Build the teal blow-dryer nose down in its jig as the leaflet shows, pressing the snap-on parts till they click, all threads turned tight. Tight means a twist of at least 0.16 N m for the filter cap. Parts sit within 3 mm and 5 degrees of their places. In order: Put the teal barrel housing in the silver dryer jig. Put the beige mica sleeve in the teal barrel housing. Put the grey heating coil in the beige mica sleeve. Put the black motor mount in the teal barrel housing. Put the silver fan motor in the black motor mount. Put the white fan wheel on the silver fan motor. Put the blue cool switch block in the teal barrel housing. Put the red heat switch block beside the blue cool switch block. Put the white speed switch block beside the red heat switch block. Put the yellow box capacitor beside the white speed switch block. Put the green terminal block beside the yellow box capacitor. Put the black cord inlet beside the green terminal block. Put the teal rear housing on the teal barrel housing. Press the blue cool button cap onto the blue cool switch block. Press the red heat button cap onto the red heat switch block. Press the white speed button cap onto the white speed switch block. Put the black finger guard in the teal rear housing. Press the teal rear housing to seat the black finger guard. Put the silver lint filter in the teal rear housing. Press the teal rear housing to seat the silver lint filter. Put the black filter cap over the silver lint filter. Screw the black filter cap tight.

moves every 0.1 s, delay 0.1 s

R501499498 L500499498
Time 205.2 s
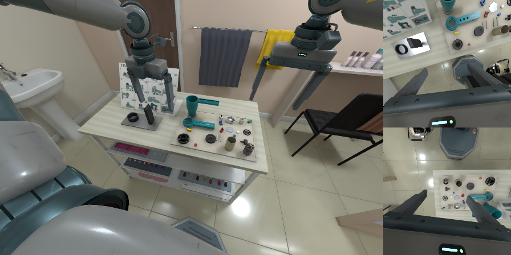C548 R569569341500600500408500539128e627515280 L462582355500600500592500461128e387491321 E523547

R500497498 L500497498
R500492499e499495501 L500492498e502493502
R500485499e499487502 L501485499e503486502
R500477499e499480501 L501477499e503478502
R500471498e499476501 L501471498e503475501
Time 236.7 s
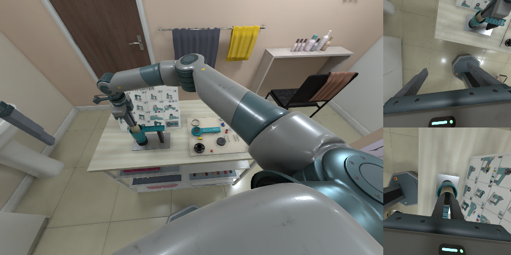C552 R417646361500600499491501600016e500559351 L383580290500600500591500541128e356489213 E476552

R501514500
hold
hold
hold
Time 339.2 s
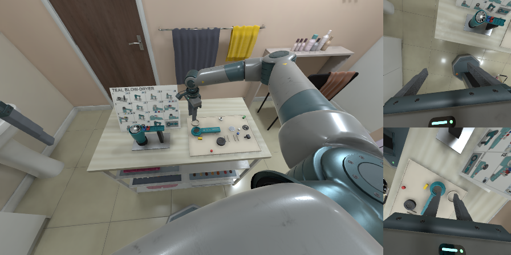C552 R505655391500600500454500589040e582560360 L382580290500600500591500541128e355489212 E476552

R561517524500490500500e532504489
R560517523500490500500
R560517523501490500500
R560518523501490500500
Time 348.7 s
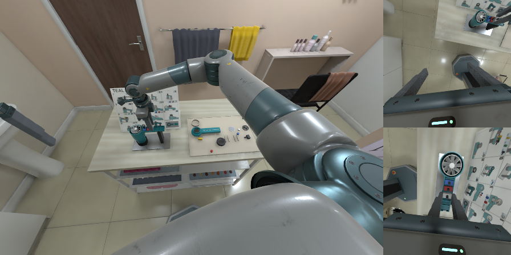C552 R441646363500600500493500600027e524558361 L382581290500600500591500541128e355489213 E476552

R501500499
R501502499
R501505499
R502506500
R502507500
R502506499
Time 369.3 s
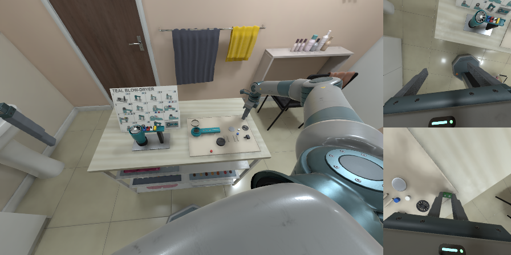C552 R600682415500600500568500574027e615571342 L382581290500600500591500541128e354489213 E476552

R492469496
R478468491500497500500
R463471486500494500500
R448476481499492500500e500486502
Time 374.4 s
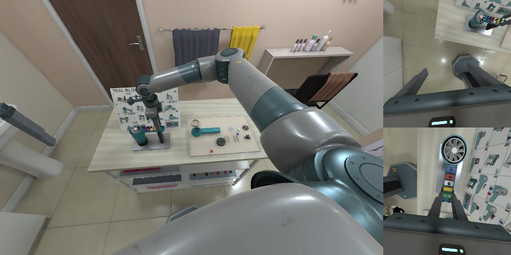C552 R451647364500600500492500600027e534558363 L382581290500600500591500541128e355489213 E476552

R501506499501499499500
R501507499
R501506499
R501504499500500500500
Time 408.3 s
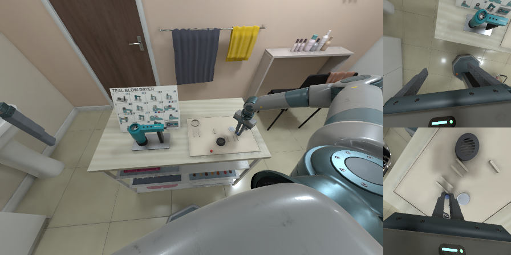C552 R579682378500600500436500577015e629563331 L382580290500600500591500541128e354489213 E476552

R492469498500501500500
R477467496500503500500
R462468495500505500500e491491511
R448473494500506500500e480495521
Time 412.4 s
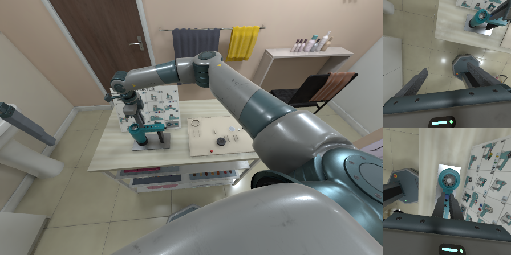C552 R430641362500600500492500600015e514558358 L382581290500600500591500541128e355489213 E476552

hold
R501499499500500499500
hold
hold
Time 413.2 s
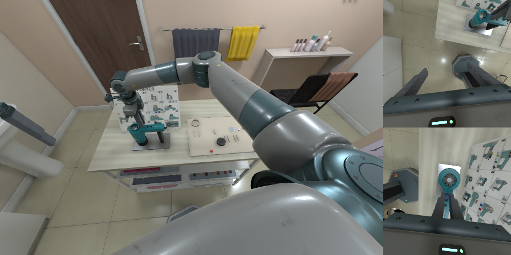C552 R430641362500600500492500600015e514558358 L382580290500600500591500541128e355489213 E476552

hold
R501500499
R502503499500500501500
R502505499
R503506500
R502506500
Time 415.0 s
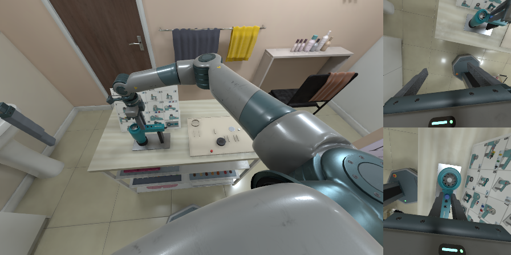C552 R430644362500600500492500600023e514559358 L382580290500600500591500541128e355489213 E476552

hold
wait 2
R502492499
R503485499
R507478499
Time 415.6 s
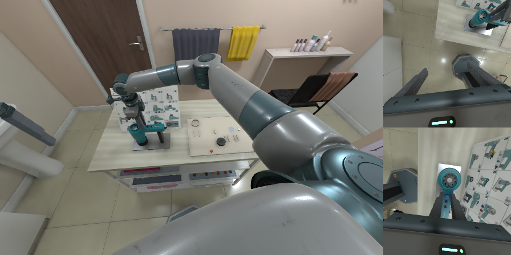C552 R430644362500600500492500600023e514559358 L382581290500600500591500541128e355489213 E476552

R515477497500500500506
R531483495
R547492492
R561502489
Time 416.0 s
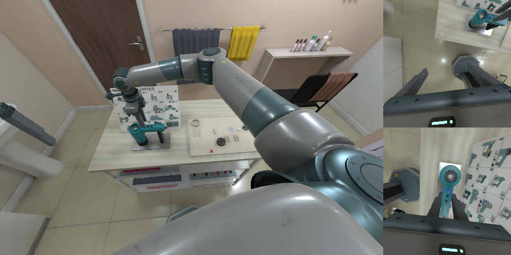C552 R436636361500600500492500600029e524554361 L383581290500600500591500541128e356489213 E476552

R567508488
R569513487
R568517487
R567522487
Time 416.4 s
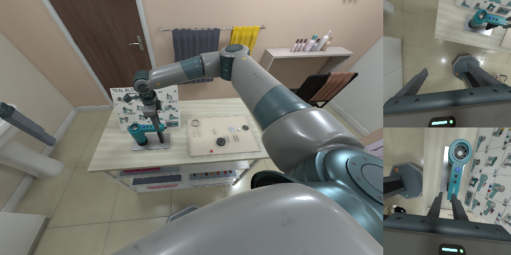C552 R458639358499600501492499600029e544556365 L382580290500600500591500541128e355489213 E476552

R565526487
R564530488e556512497
R562531488
R563533488
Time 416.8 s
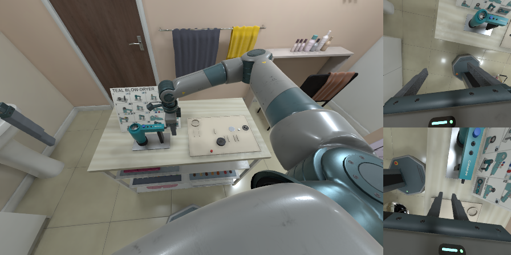C552 R480648354499600501492499600029e564560364 L382580290500600500591500541128e355489213 E476552

R562533488
R562533488
R562532488
R562532488
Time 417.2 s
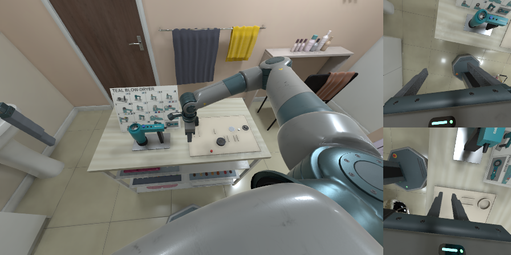C552 R498659350499600500492500600029e579564361 L382580290500600500591500541128e355489213 E476552

R561532489e551510479
R558531489
R552528490
R540521492
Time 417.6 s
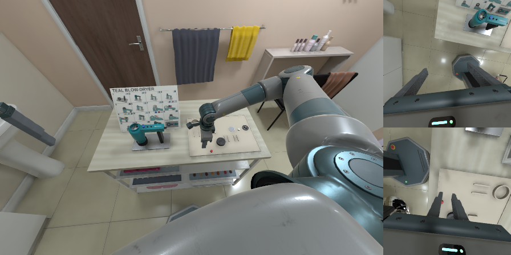C552 R521671346499600500492500600029e600569352 L382580290500600500591500541128e354489213 E476552

R528514494
R515507496
hold
hold
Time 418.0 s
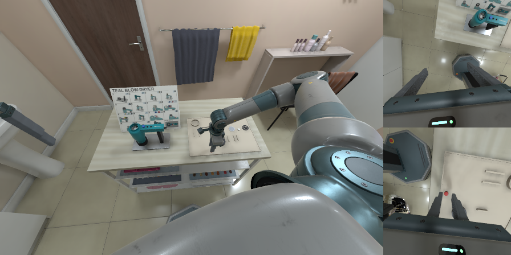C552 R530676345500600500492500600029e606570348 L382580290500600500591500541128e354489213 E476552

hold
hold
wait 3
R499499499
hold
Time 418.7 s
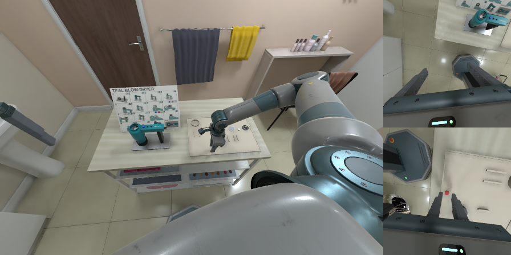C552 R530676344500600500492500600029e606570348 L382580290500600500591500541128e354489213 E476552

hold
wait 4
R501503499
R500507499
R500513498
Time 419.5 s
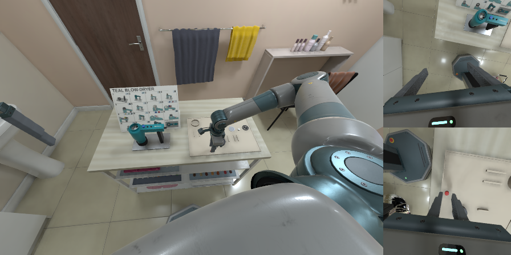C552 R530677344500600500492500600029e606571348 L382580290500600500591500541128e354489213 E476552

R500516499
R500516499
R501512499
R500507499
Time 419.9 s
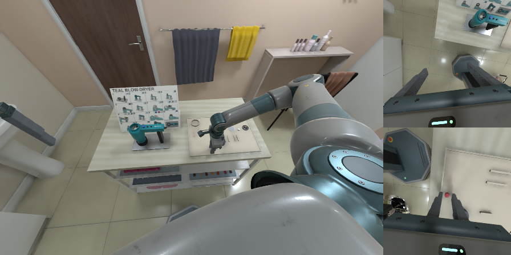C552 R530682344500600500492500600029e605574348 L382580290500600500591500541128e355489213 E476552

hold
hold
hold
R500499499500500500471
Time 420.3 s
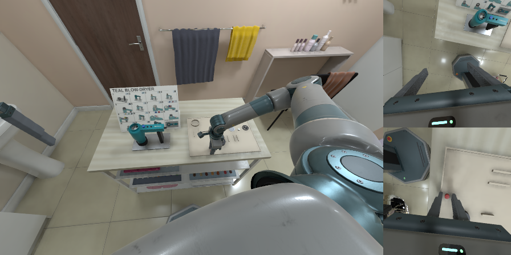C552 R530683344500600500492500600029e604575348 L382580290500600500591500541128e354489213 E476552

hold
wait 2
R501499499
hold
hold
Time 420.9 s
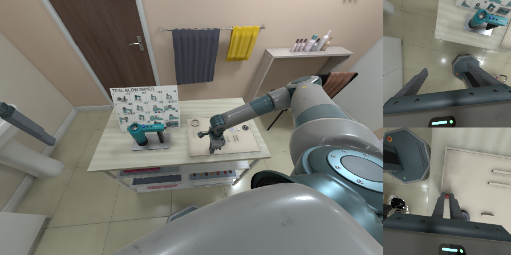C552 R530683344500600500492500600015e604575348 L382580290500600500591500541128e355489213 E476552

R500493499e500494502
R500486499e500491502
R498476500e501485503
R494469501
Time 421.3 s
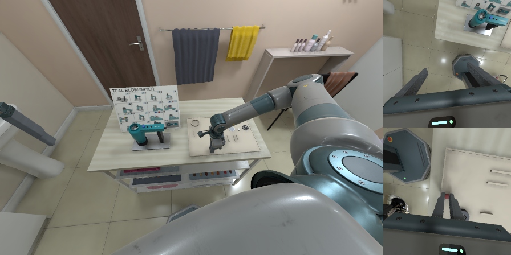C552 R530680344500600500492500600015e605572349 L382580290500600500591500541128e354489213 E476552

R481464503
R466463506
R452465508
R445467510
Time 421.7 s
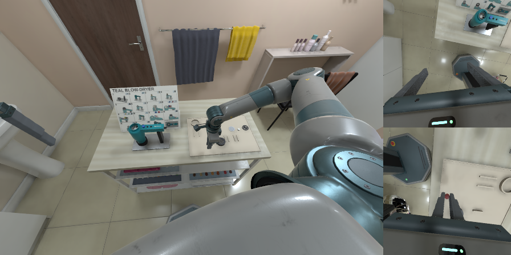C552 R522669346500600500492500600015e602568351 L382580290500600500591500541128e354489213 E476552

R442469510
R441470510e446488521
R442470510e444485519
R442470510
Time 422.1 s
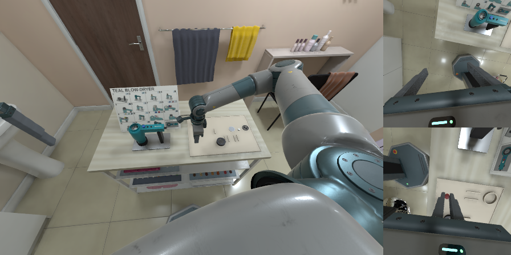C552 R500658350500600500492500600015e581564360 L382581290500600500591500541128e355489213 E476552

R442470511
R441470511
R441471510
R441471511
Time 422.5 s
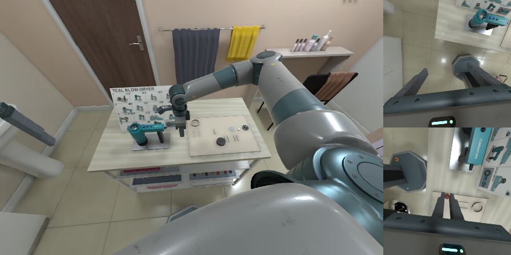C552 R483649354500600500492501600015e567560364 L382580290500600500591500541128e355489213 E476552

R441473510
R441474511
R439477511e443488497
R439480511 Le500500503
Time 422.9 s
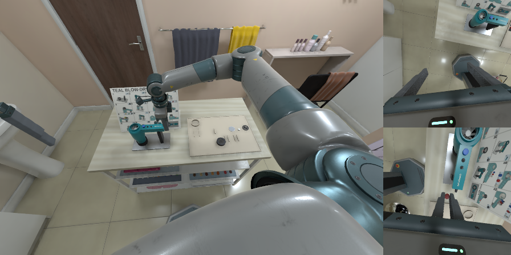C552 R462640358500600499492501600015e548556365 L382580290500600500591500541128e355489213 E476552

R441485511
R446490510
R458500508
R469508506
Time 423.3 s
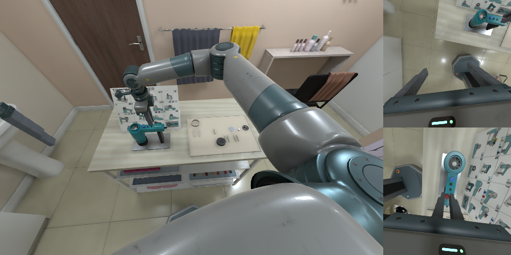C552 R440635362501600499492501600015e524553361 L382581290500600500591500541128e355489213 E476552

R484514504
R494515501
R500511500
hold
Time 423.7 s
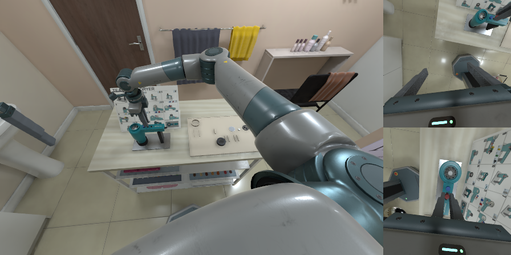C552 R436640363500600500492500600015e520556360 L382580290500600500591500541128e355489213 E476552

hold
hold
hold
hold
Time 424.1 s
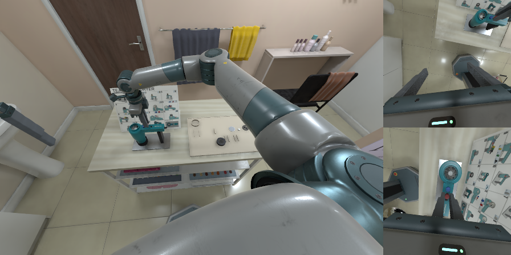C552 R436640363500600500492500600015e520556360 L382580290500600500591500541128e355489213 E476552

hold
R503499500
hold
hold
hold
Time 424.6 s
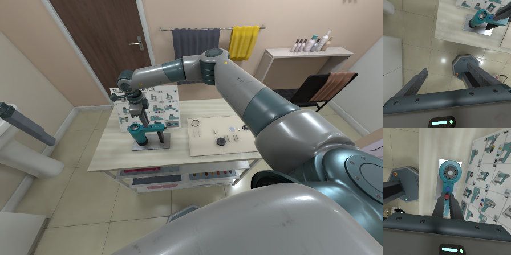C552 R436640363500600500492500600015e520556360 L382580290500600500591500541128e355489213 E476552

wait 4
R501500499
R501502499
R500505499
R500506499
R500506499
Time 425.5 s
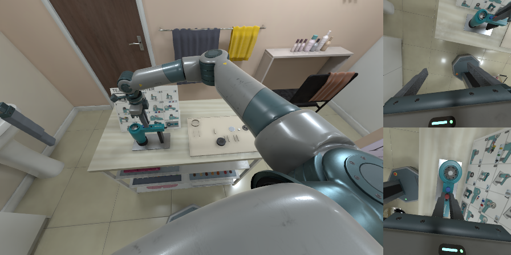C552 R435642363500600500492500600015e519557360 L382580290500600500591500541128e355489213 E476552

R501506499
R502506499
hold
hold
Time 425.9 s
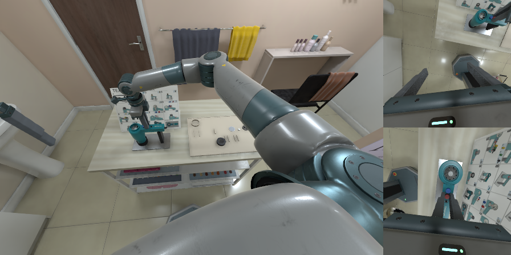C552 R435644363500600500492500600015e519558360 L382580290500600500591500541128e355489213 E476552

R502499499
hold
hold
hold
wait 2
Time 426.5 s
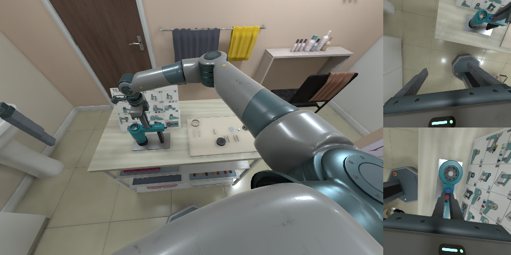C552 R435644363500600500492500600015e519558360 L382580290500600500591500541128e355489213 E476552

R501501500
R501504500
R501505500
R502507499
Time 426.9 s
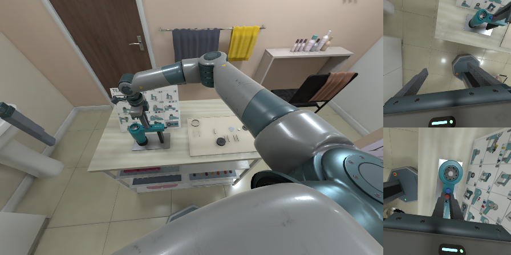C552 R435644363500600500492500600015e519559360 L382580290500600500591500541128e355489213 E476552

hold
hold
R502504499500501500500
R502502499
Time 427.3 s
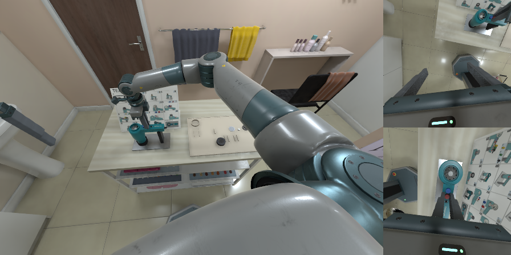C552 R435644363500600500492500600015e519559360 L382580290500600500591500541128e355489213 E476552

R502500499
R502499499
hold
hold
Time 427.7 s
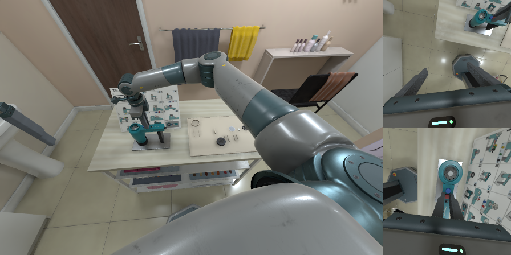C552 R435644363500600500493500600015e519559360 L382580290500600500591500541128e355489213 E476552

R501499499500500500510
R501499499500500500508
hold
hold
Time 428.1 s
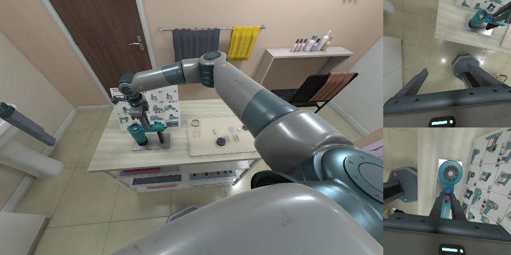C552 R435644363500600500493500600023e519559360 L382580290500600500591500541128e355489213 E476552

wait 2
R502492500
R503486500
R507479501
R514478501500500500506
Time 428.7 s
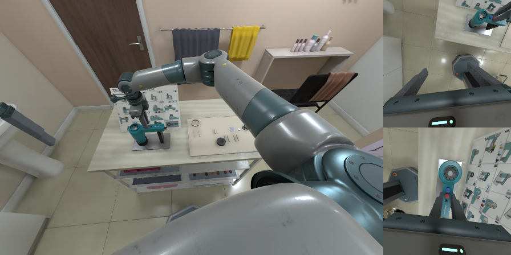C552 R436641363500600500493500600023e520557360 L382580290500600500591500541128e355489213 E476552

R529483504
R545493506
R558503509
R565509510
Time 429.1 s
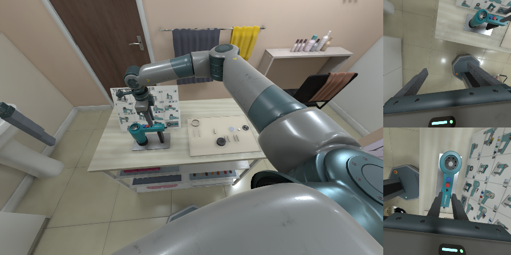C552 R448637365500600500493500600029e533554363 L382580290500600500591500541128e356489213 E476552

R567513510
R568515510
R567517509
R567518509e560507497
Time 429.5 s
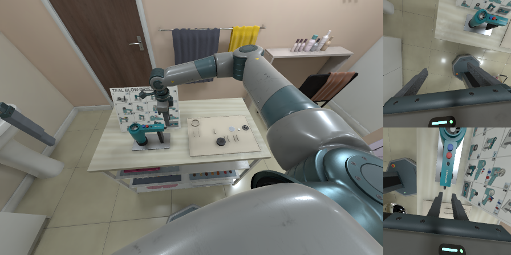C552 R468641368500600500493499600029e549555365 L382580290500600500591500541128e355489212 E476552

R566519509e557505495
R566519510e556504492
R566519510
R566518510
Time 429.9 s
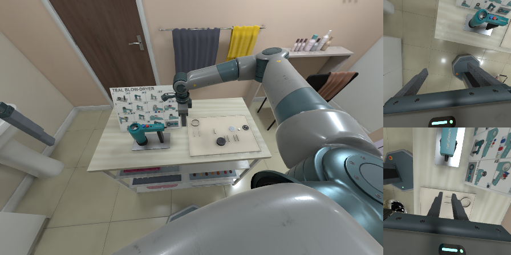C552 R493649372500600500493500600029e575557362 L382580290500600500591500541128e355489212 E476552

R566519510
R567520509
R566519510
R566519509e549503478
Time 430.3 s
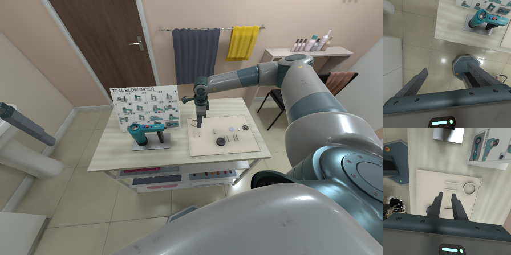C552 R515656376500600500493500600029e594560356 L382580290500600500591500541128e355489213 E476552

R566519510e546501477
R565518510
R565518510
R565519509
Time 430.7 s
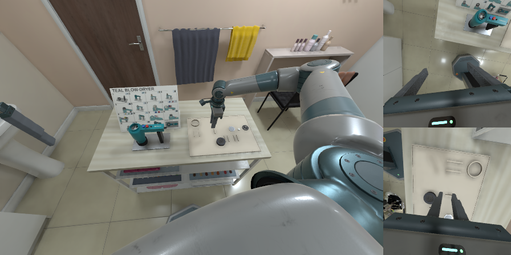C552 R538662380500600500493500600029e609561348 L382580290500600500591500541128e354489213 E476552

R566519509
R566519510
R565519510
R565518509e524500479
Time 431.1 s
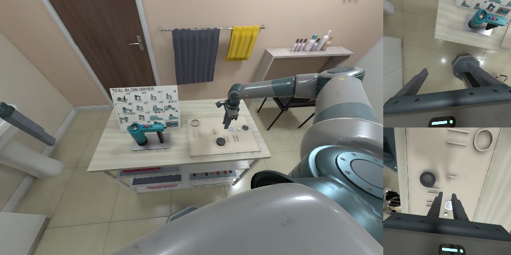C552 R560669383500600500493500600029e621562339 L382580290500600500591500541128e354489213 E476552

R561517509e520498482
R555515508
R542512506
R529508504
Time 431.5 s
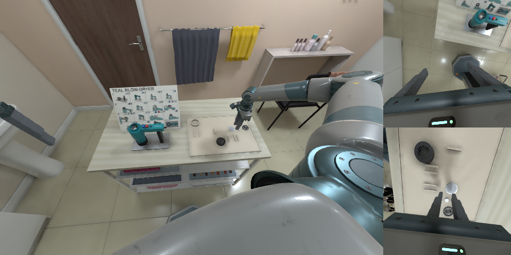C552 R579675386500600500493500600029e628562333 L382580290500600500591500541128e354489213 E476552

R516503502
hold
hold
hold
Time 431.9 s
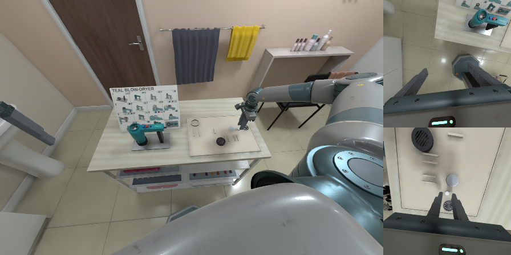C552 R584676387500600500493500600029e629562331 L382580290500600500591500541128e354489213 E476552

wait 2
R498499498
hold
R498499498
hold
